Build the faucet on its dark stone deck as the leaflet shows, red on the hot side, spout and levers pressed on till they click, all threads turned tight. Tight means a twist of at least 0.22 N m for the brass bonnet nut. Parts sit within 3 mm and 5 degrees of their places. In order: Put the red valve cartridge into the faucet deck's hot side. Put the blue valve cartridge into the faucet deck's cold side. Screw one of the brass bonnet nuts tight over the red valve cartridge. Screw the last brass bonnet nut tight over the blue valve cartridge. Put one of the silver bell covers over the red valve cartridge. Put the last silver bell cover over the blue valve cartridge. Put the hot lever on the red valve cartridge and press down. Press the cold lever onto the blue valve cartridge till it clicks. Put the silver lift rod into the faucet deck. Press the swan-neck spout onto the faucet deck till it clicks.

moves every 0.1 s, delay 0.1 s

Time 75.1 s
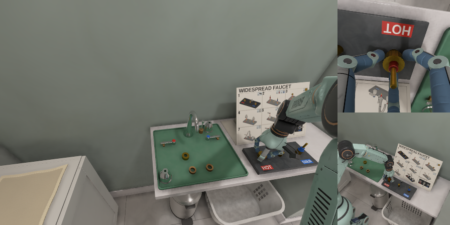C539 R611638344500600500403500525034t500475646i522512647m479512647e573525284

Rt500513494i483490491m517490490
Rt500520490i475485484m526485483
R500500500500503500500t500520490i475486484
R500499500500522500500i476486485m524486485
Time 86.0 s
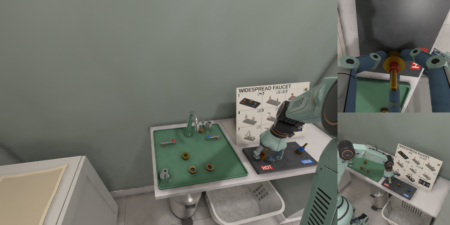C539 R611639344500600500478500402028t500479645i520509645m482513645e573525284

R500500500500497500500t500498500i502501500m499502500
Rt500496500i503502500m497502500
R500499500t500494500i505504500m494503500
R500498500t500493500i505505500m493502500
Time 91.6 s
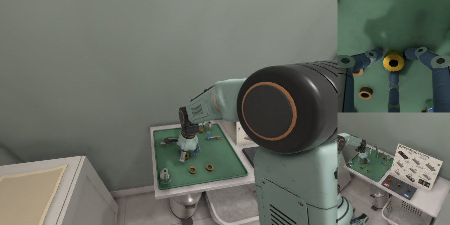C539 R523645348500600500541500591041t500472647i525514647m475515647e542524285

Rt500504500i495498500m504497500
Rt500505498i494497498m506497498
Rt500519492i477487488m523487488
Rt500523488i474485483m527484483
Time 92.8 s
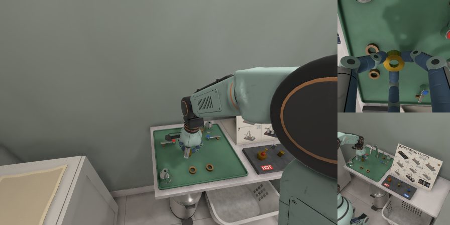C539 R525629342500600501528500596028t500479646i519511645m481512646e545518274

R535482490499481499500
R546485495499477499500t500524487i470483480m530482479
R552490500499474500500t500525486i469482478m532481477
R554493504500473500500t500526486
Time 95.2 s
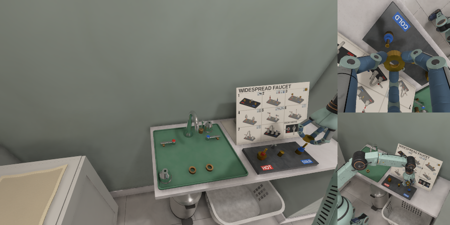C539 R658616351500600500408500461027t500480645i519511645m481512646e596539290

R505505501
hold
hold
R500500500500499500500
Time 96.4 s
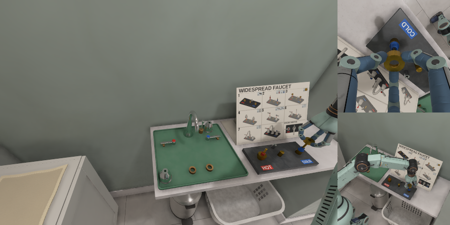C539 R662621352500600500408500460027t500480645i519511645m481512646e600543292

R500506500
R500506500
R500508500
R500511500
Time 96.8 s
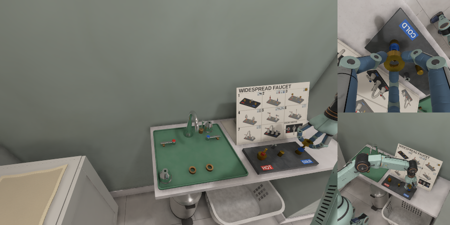C539 R661624351500600500408500460027t500480645i519511645m481512646e600544292

R500513500
R500513500
R500512500
R500512500
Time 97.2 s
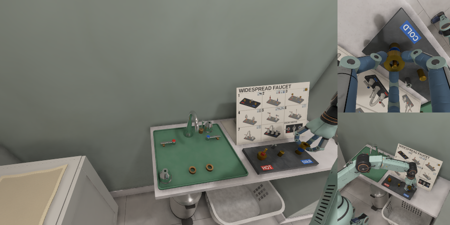C539 R661630352500600500408500460027t500480645i519511645m481512646e601545293

R500511500
R500509500
R500507500
R500508500
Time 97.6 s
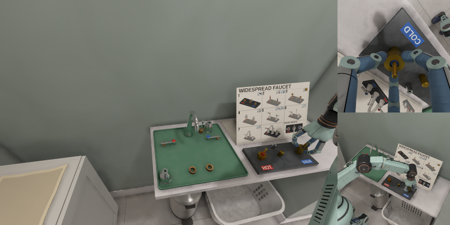C539 R661634351500600500408500460027t500480645i519511645m481512645e601546294

R500508500
R500507500500504500500
R500504501500523500500
R500504501500543500500
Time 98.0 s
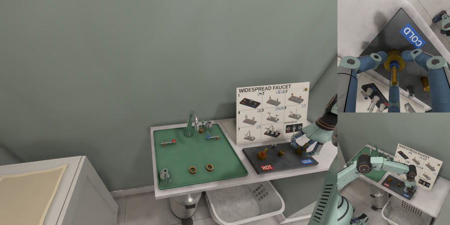C539 R662636352500600500406500467027t500480645i519511645m481512645e602547295

R500504501500552500500i468483478
R500504501500554500500t500525486i467483477m530480477
R500504501500555500500
R500504501500555501500
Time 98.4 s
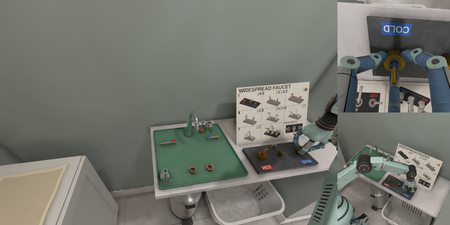C539 R662637351501600500409501541027t500480645i520510645m482512645e602547295

R501504501500554501500t500527485i465483476m531479477
R501504502500555500500t500527484i465483475m532479476
R500504502500555500500
R501504502501555500500m531479476
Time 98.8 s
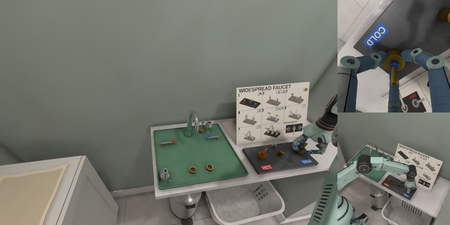C539 R662637351500600500468500595027t500479645i520510645m482512645e602547295

R501504502500554500500
R501504502500555500500t500530483i463482473m533478474
R501504502500555500500t500530482i463482472m534478473
R501504501500555500500t500532481i462482471m535478472
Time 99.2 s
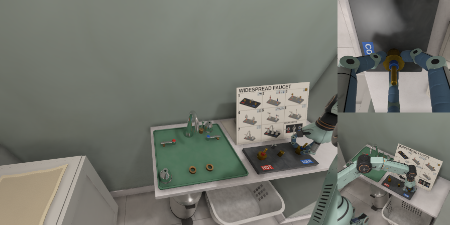C539 R661637351500600500547500588027t500479646i519510645m481510645e602547295

R502504501500555500500t500531481
R502504501500554500500
R502504501500555500500
R502504501500555499500i464481472m536479472
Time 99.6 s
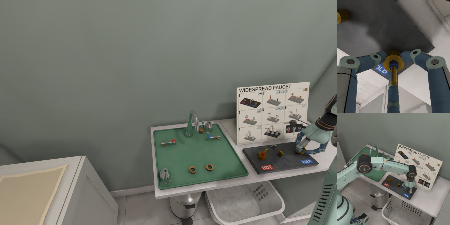C539 R661637351500600500596501526027t500479645i518511645m481510645e602547295

R502504501500554499500
R501504501500555500500
R502504500500555500500
R502504500500555500500
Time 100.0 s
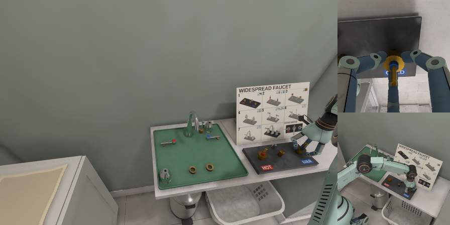C539 R661637352500600500585500448027t500479645i518511645m480510645e602547295

R501504500500555500500
R501504500500555500500t500530482i465480473m537480472
R501504500500555500500
R501504500500555500500
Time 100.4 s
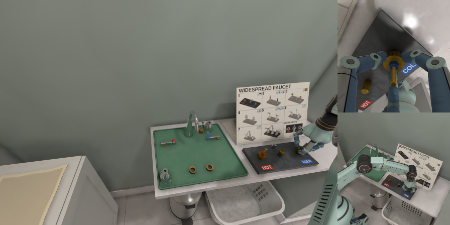C539 R661637352500600500520500402027t500479645i518511645m480511645e602547295

R501504501500554500500
R501504501499551500500
R501504501499532500500
R501504501500512500500
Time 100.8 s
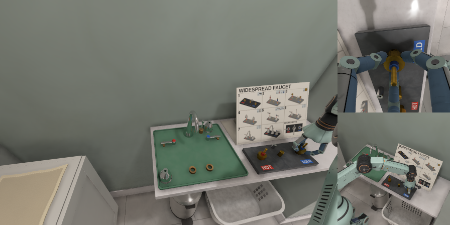C539 R662637352500600500448500414027t500480645i518511645m481511645e602547295

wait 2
Rt500516493i480489489m520487489
Rt500501500i499500500m501500500
Rt500498500i501501500m499501500
Rt500496500i503502500m497502500
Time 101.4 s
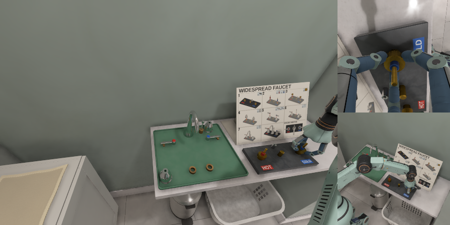C539 R662637352500600500445500417029t500479645i520512646m480513646e602547295

R500503500t500495500i503501500m497501500
hold
Rt500498500
Rt500498500i502501500m498500500
R500500500500488500500t500497501m498501501
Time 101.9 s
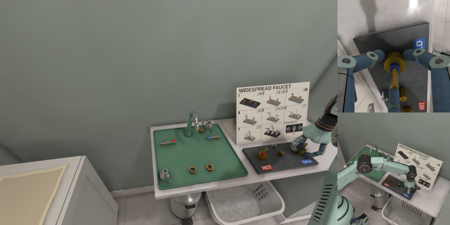C539 R661638352500600500445500417037t500474645i523514646m477514646e602547294

R500500500500467500500t500497501i502501501
R500500500500453500500i502501501
R500500500500448500500t500498500m499500500
R500500500500446500500t500499500
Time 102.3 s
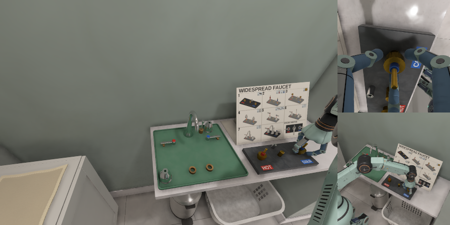C539 R661638352500600500483500401042t500471646i525515646m475515647e602547294

R500500500500447500500
R500500500500447500500
R500500500500447500500
R500500500500447500500
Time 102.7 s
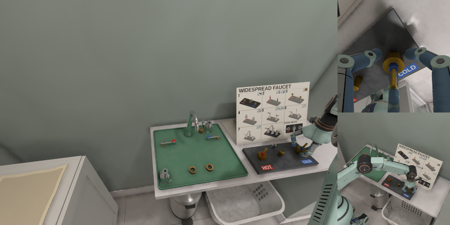C539 R661638352500600500560500420043t500470646i526515647m474515646e602547295

R500500500500447500500
R500500500500448500500
R500500500500447500500
R500500500500446500500
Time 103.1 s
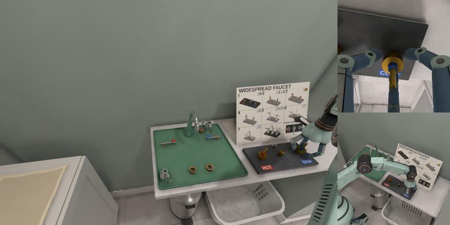C539 R661638352500600500599500487043t500470646i526515647m474515646e602547295

R500499500500447500500
R501499500500447500500
R501500500500447500500
R500501500500447500500
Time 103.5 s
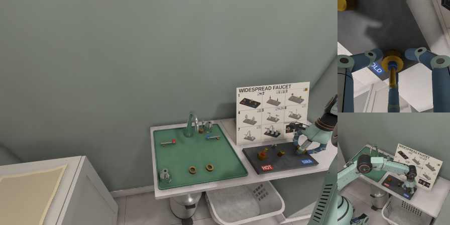C539 R662638352500600500578500563043t500470646i526515647m474515646e602547294

R500500500500447500500
R500499500500448500500
R500500500500446500500
R500500500500447500500
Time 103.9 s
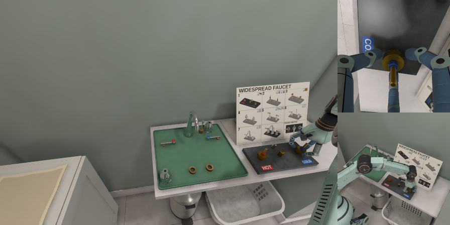C539 R662638352500600500509500600043t500470646i526515647m474515646e602547294

R500500500500447500500
R500500500500447500500
R500500500500446500500
R500500500500459500500
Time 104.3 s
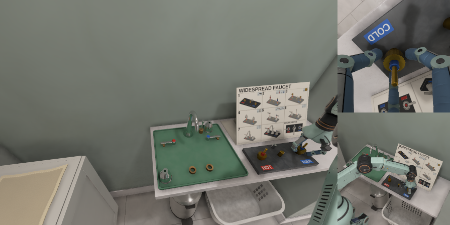C539 R662638352500600500434500575043t500470646i526515647m474515646e602547294

R500500500500480499500
hold
hold
hold
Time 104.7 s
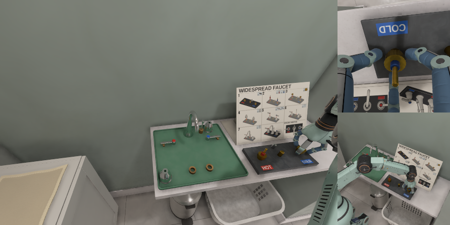C539 R662638352500600500411500546043t500470646i526515647m474515646e602547294

Rt500504500i496497500m504498500
hold
Rt500504500i495497500m504498500
Rt500504500i498499500m504498500
R500500500t500504500i500500499m504498500
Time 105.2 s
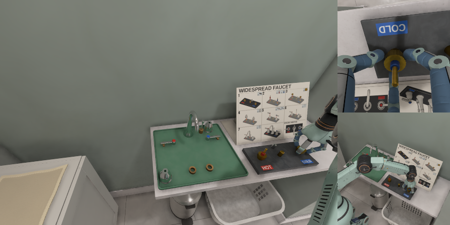C539 R662637352500600500411500546036t500474646i523513647m478513646e602547294

Rt500499500i497499499m501500500
Rt500504498i490494496m507496497
Rt500509496i483490493m513492493
R500500500500512500500t500508497i486492494m510494495
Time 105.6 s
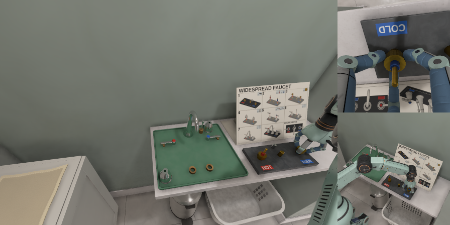C539 R662638352500600500411500546031t500477646i522512646m481511646e602547294

R500500500500533500500t500509497i484491493m512493494
R501500500500548500500t500511495i482491491m514492492
R500500500500553500500t500514494i479489489m517490491
R500500500500554500500t500516493i477488487m519489489
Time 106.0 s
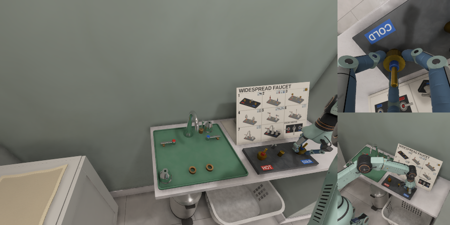C539 R662638351500600500447500585029t500477645i521511646m482510645e602547294

R500499500500553500500t500517492i475487486m521488488
R500499500500553500500t500518491i474487484m522488486
R500500501501554500500i474487485
R500500501501553500500m522488487
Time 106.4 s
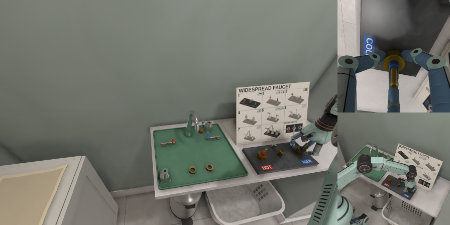C539 R661638351500600499524500597028t500477645i520510646m482510645e602547295

R500499501500553500500
R500499501500554500500
R500499502501554500500
R500499502501553500500
